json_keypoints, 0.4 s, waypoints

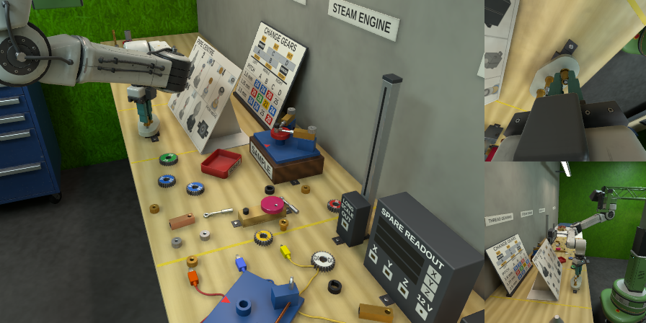R 588 495 71, 0 0 -100, -70 -72 0, 15. Base. Camera 477 -788 683, 29 79 -54, 94 -34 0
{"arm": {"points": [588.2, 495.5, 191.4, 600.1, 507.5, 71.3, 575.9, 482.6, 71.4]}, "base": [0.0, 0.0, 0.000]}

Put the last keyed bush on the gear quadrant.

{"arm": {"points": [588.0, 495.4, 181.4, 597.6, 505.0, 61.3, 578.4, 485.2, 61.4]}}
